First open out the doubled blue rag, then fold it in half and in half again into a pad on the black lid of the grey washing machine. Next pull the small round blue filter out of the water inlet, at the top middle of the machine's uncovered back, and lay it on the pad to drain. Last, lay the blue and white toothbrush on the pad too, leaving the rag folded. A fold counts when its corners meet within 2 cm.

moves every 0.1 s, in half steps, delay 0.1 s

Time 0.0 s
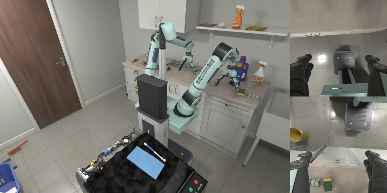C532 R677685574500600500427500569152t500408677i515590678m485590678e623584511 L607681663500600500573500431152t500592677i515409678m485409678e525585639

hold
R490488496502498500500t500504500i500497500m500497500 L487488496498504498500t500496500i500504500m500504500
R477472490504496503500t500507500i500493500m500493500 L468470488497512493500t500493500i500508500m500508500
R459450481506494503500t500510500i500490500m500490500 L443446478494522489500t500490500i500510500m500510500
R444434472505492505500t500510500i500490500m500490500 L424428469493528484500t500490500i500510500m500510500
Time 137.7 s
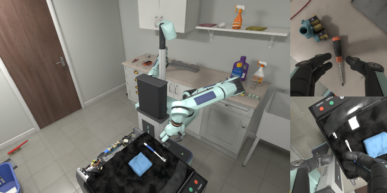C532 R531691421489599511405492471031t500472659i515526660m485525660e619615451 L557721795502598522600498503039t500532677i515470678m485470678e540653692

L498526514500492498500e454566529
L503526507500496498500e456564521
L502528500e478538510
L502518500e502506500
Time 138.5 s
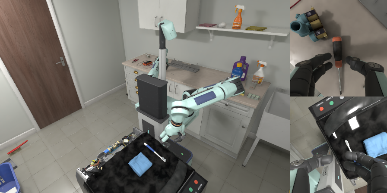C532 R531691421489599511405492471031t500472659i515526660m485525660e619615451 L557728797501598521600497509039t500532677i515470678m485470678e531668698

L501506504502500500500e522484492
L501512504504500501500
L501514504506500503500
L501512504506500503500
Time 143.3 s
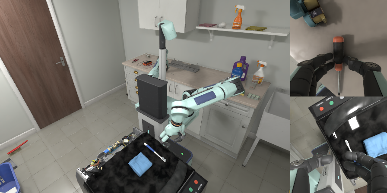C532 R531690421489599511405492471031t500472659i515526660m485525660e619615451 L557732788499600509600500509029t500527677i515474678m485475678e539662694

hold
L500502498498500502500
L500504498497500504500
L498506500497500504500
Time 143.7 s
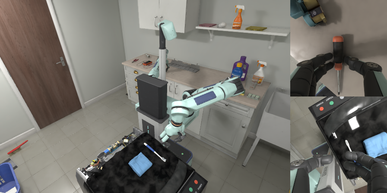C532 R531690421489599511405492471031t500472659i515526660m485525660e619615451 L557732788499600509600501509031t500528677i515474678m485474678e538663695

L500504498
L498504498500498502500e484518507
Lm500499500e487516506
L500502500500500500500t500501500
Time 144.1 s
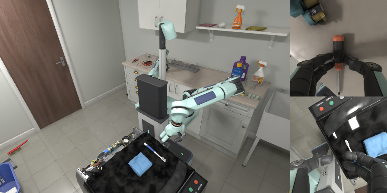C532 R531691421489599511405492471031t500472659i515526660m485525660e619615451 L557733787497600508600502510031t500527676i515474678m485474678e535668697

hold
hold
Lt500497500i500502500m500503500
Lt500496500i500504500m500505500
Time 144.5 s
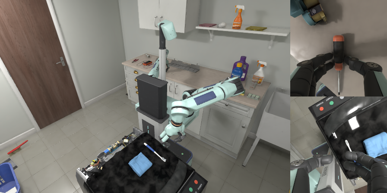C532 R531690421489599511405492471031t500472659i515526660m485525660e619615452 L557733787497600507600502509031t500528676i515474678m485473678e534668697

hold
Lt500496500i500504500m500505500
Lt500496500i500504500m500505500
Lt500501500i500499500m500500501
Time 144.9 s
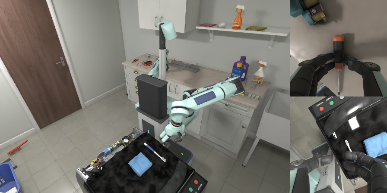C532 R531691421489599511405492471031t500472659i515526660m485525660e619615452 L557733787497600507600502509024t500524676i515477678m485478678e534668697

Lt500495498i500503499m500504499
Lt500488496i500508497m500508497
Lt500483494i500512496m500512496
Lt500485494m500511496
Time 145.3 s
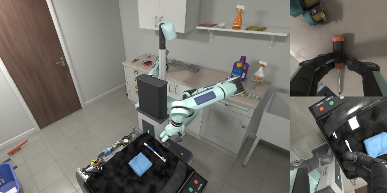C532 R531691421489599511405492471031t500472659i515526660m485525660e619615452 L556733787497600507600502509021t500522676i515478678m485479678e534668697

Lt500485494i500513496m500512496
hold
hold
hold
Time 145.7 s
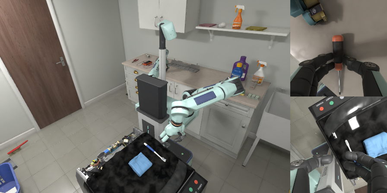C532 R531690421489599511405492471031t500472659i515526660m485525660e619615452 L556733787497600507600503509020t500521676i515478677m485479678e534668697

hold
hold
L500494500
L501480496
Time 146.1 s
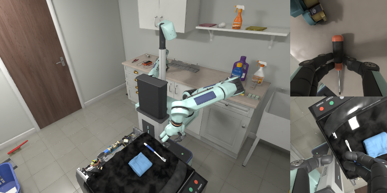C532 R531690421489599511405492471031t500472659i515526660m485525660e619615452 L556733787497600507600503509020t500521676i515478677m485480678e534668697

L501466494
L503458492
L499462492
L499464494
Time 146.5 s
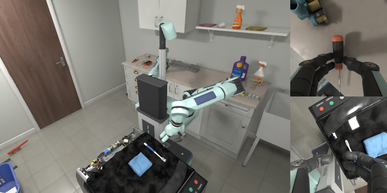C532 R531691421489599511405492471031t500472659i515526660m485525660e619615452 L557726786497600508600502509020t500521676i515478677m485480678e538661695

L501472494
L501486496
hold
hold
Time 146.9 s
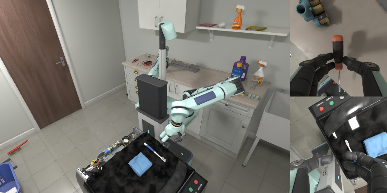C532 R531690421489599511405492471031t500472659i515526660m485525660e619615452 L557722785497600508600502509020t500521676i515478677m485480678e539656693

L500498500
hold
hold
L490494490498502500500
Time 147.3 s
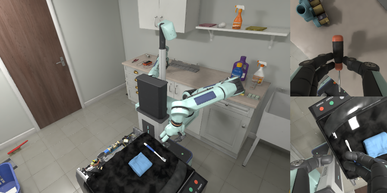C532 R531690421489599511405492471031t500472659i515526660m485525660e619615452 L557722785497600508600502509020t500521676i515478677m485480678e539656693

L481488480e533450473
L478482476500502500500e536442468
L476484474500504500500
L467480466498506500500
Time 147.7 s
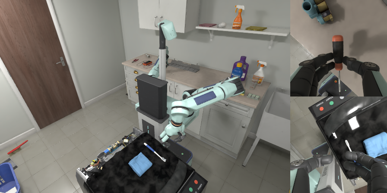C532 R531691421489599511405492471031t500472659i515526660m485525660e619615451 L553720781498600507600502508020t500521676i515478677m485480678e544648689

L457474456498506502500
L454470451498506502500
L448468446498506502500
L436464436498508502500
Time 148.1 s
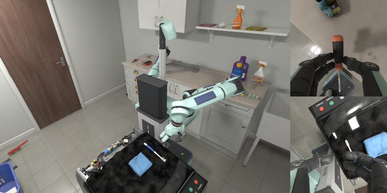C532 R531690421489599511405492471031t500472659i515526660m485525660e619615452 L546715773498600506600502504020t500521676i515478677m485480678e547633681

L424458424496510499500
L417450415496512499500
L412448410496512501500
L411446407494512501500e454416437
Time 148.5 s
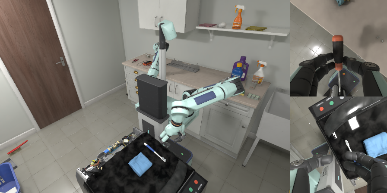C532 R531690421489599511405492471031t500472659i515526660m485525660e619615452 L528705756499600505600501495020t500521676i515478677m485480678e543613669

L409446407494512501500
L407446407494512501500
L409448407494510501500
L413454414496506501500
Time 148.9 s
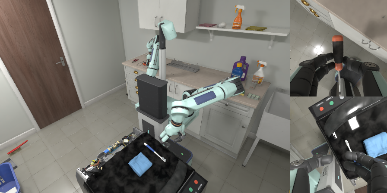C532 R531690421489599511405492471031t500472659i515526660m485525660e619615452 L509695736500600503599501486020t500521676i515478677m485480678e531595655

L422460422496504501500
L427464427e451464441
L433466430496500501500e463472445
L437468432e474478449
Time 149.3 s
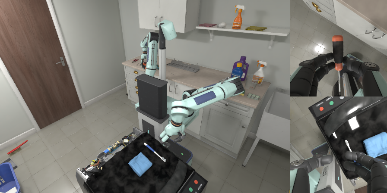C532 R531690421489599510405492471031t500472659i515526660m485525660e619615452 L493687719500600502599500483020t500521676i515478677m485480678e517584640

L435472432e504484456
L433472428496496501500e540494470
L432470425496494501500e564504485
L425468418498492502500e559508488
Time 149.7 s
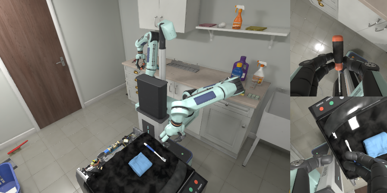C532 R531690421489599511405492471031t500472659i515526660m485525660e619615452 L480682703501600500599499485020t500521676i515478677m485480678e516581630

L415468406500488502500
L410468399500486502500
L410470397498484502500
L427476416498486502500e511504508
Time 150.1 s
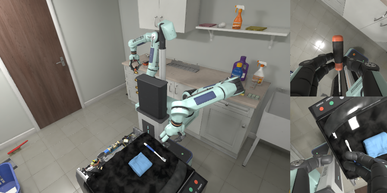C532 R531691421489599511405492471031t500472659i515526660m485525660e619615452 L462676683501600501600499493020t500521676i515478677m485480678e524581626

L447484440498490502500e518510525
L459486456498492502500e525518543
L460488459498494502500e528528560
L461490457498494502500e526534573
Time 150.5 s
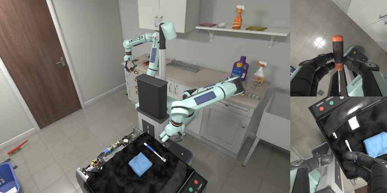C532 R531691421489599511405492471031t500472659i515526660m485525660e619615451 L451673670501600500600499500020t500521676i515478677m485480678e527582630

L463492455500492502500e517536578
L463494455500492502500e505536578
L463494453498492500500e491536574
L463496453498492500500e480532568
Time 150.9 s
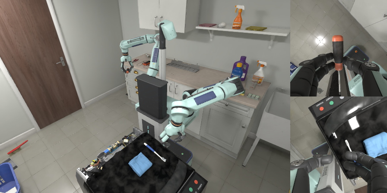C532 R531690421489599511405492471031t500472659i515526660m485525660e619615451 L443672660500600500600500505020t500521676i515478677m485480678e531590645

L458498448498492500500e467528561
L450498437498490500500e448520552
L442500425500488500500e435510535
L434504413500486502500e421494511
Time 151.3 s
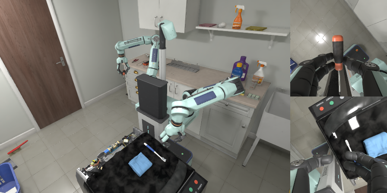C532 R531690421489599511405492471031t500472659i515526660m485525660e619615451 L434671648500600499599500512020t500521676i515478677m485480678e523595658

L428508400500484502500e409480486
L423512391500482502500
L422518387498482502500
L422524387498482502500
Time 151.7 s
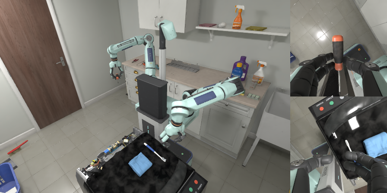C532 R531690421489599511405492471031t500472659i515526660m485525660e619615452 L418673627500600500597500524020t500521676i515478677m485480678e504592656

L422528387498480502500
L426530388498480502500
L430530390498482502500
L435532393497484504500
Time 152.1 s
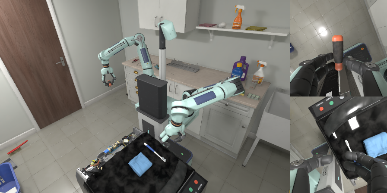C532 R531690421489599511405492471031t500472659i515526660m485525660e619615452 L403680603501600500593499537020t500521676i515478677m485480678e482586640

L442536392495484503500
L448542391493484503500
L454548391491484505500e451500386
L462552390487486506500e461506386
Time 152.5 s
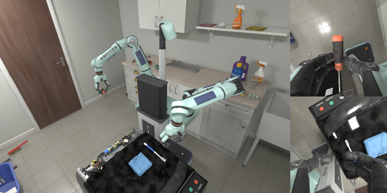C532 R531690421489599511405492471031t500472659i515526660m485525660e619615452 L391688580501600497588501548020t500521676i515478677m485480678e467584617

L470556389485486505500e468512383
L477562388485488505500e473520386
L485568390483488505500e473524400
L493572389481488505500e474528414
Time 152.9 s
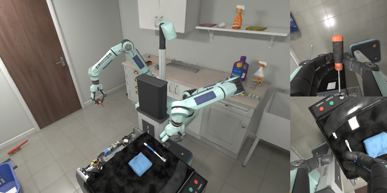C532 R531691421489599511405492471031t500472659i515526660m485525660e619615452 L385701555499599488582508556020t500521676i515478677m485480678e460586591

L501574391479490504500t500486495i500514495m500513495e475532423
L503578391477492506500e475536425
L505580391477492506500e475542425
L504578393477492504500e475550421
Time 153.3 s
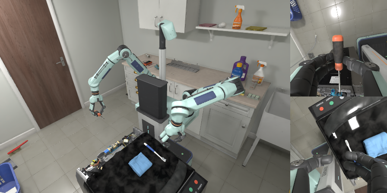C532 R531690421489599511405492471031t500472659i515526660m485525660e619615452 L386716531498596474578518560020t500522676i515478677m485480677e454593572

L506576394477492504500e480556415
L507570400479492504500e488558415
L512564409483492505500e496556418
L514554417485494504500e499550433
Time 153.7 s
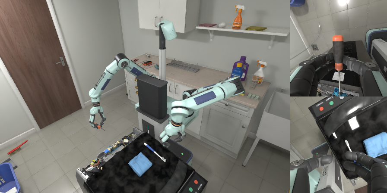C532 R531691421489599511405492471031t500472659i515526660m485525660e619615452 L388732508498592460573528562020t500522676i515479677m485480677e451605554

L518544430489496502500e508542443
L522534443491498503500e514532452
L525524451e518520465
L525516460e514510478
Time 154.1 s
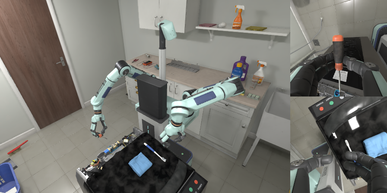C532 R531690421489599511405492471031t500472659i515526660m485525660e619615452 L393741493498589454571533562020t500522676i515479677m485480677e453614540

L521512471e511506486
L515506482e508502491
Le503502496
L500500500
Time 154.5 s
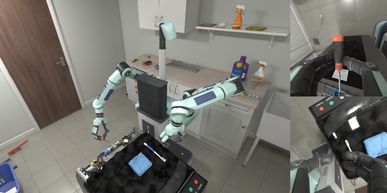C532 R531691421489599511405492471031t500472659i515526660m485525660e619615451 L397743488498589454571534562020t500522676i515479677m485480677e456616536

hold
hold
hold
L500514488498500498500t500483494
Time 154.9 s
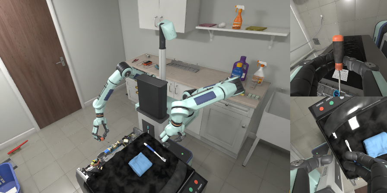C532 R531691421489599511405492471031t500472659i515526660m485525660e619615451 L397743488498589454571534562020t500522676i515479677m485480677e456616536

L499526473t500482493i500515495m500514495e496530477
L500520465e504526474
L504504466502500502500e509510485
L507496471504500503500e509498495
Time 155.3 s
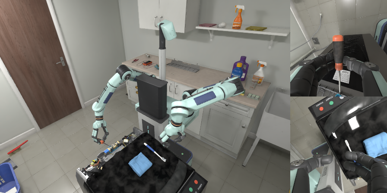C532 R531691421489599511405492471031t500472659i515526660m485525660e619615452 L396747482499589454571533562020t500522676i515479677m485480677e455620533

L510496475504500503500t500481492e509496497
L512498480
L513498486498502500500
L510496492
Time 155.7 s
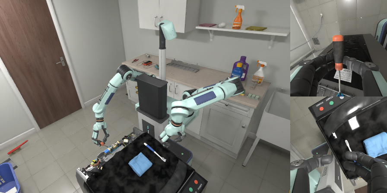C532 R531691421489599511405492471031t500472659i515526660m485525660e619615451 L399746477497589455571533562020t500522676i515479677m485480677e457620532

L505494497500500502500e501492506
L502496498e499494506
L502498498500500500500
L505508497495500493500e488510500
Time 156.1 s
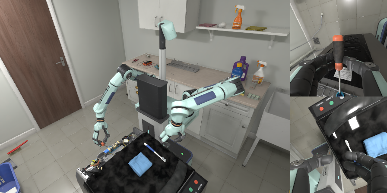C532 R531691421489599511405492471031t500472659i515526660m485525660e619615451 L400746477497589455571534562020t500522676i515479677m485480677e458619532

L505518495488500486500e474522499
L505522495485500483500e467528502
L507520495484500485500e467526504
L507518495486500487500e469524505
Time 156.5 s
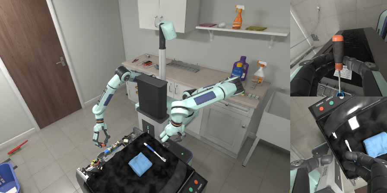C532 R531691421489599511405492471031t500472659i515526660m485525660e619615451 L401749475505585448574532559020t500522676i515479677m485480677e453622532

L505518497488500488500e469524505
L503514496490500488500e477524502
L502508498491500492500e486518500
L500502502
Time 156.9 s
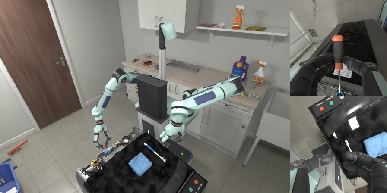C532 R531691421489599511405492471031t500472659i515526660m485525660e619615451 L402753474512580441577530557020t500522676i515479677m485480677e447628533

hold
L497496504502500500500
L495492503504500503500
L495490503505500505500
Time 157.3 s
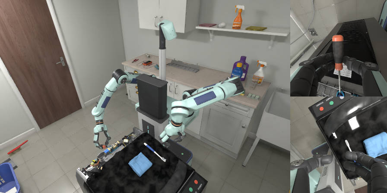C532 R531691421489599511405492471031t500472659i515526660m485525660e619615452 L402752475512579441577530556020t500522676i515479677m485480677e447628533

L497488504505500507500
L497488506507500507500
L495488505509500508500
L495492503508500510500
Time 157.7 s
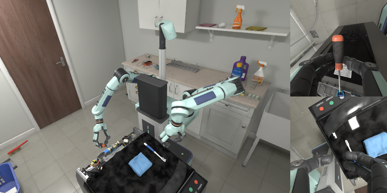C532 R531691421489599511405492471031t500472659i515526660m485525660e619615451 L401750476508583444575531558020t500522676i515479677m485480677e450626532

L498496502508500510500
L497498504
L500498502504500503500
hold
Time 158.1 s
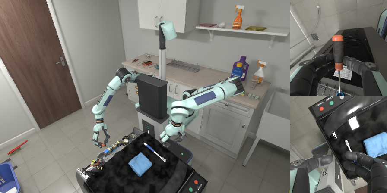C532 R531691421489599511405492471031t500472659i515526660m485525660e619615451 L400749476504585448574532559020t500522676i515479677m485480677e455624530

L500500500500500500500
hold
hold
hold
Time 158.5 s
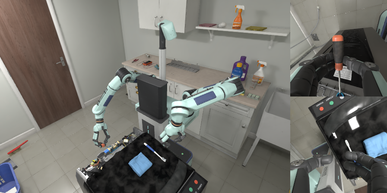C532 R531691421489599511405492471031t500472659i515526660m485525660e619615451 L400749476504586449574532559020t500522676i515479677m485480677e455624530

Le492496509
Le485492518
Le480490521
L500498500502500502500e489490516
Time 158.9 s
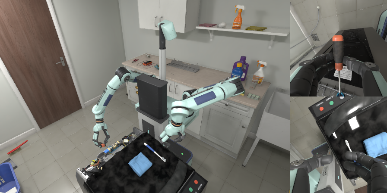C532 R531691421489599511405492471031t500472659i515526660m485525660e619615452 L400749476504586448574532559020t500522676i515479677m485480677e453624531

L502490500507500507500e512486502
L502484502510500510500
L502484502
L500492502
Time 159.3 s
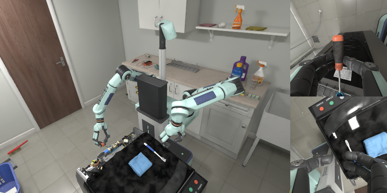C532 R531690421489599511405492471031t500472659i515526660m485525660e619615451 L400747477500588452572533561020t500522676i515479677m485480677e455621533

L497494504
L498496502
L498502502
L500508500
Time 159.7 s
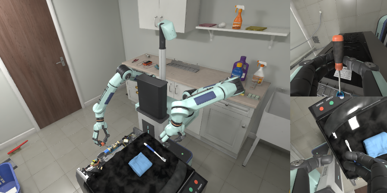C532 R531690421489599511405492471031t500472659i515526660m485525660e619615451 L400746477499588453572533561020t500522676i515479677m485480677e456620533

L500506498
hold
L502496500
L500494502
